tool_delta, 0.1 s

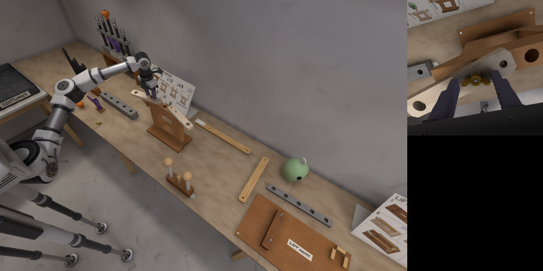R -278 734 853, 1 100 0, 78 0 -62, 50. Base. Camera 1050, 4 79 61, 100 -5 0

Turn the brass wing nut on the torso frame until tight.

R500500501500499510460
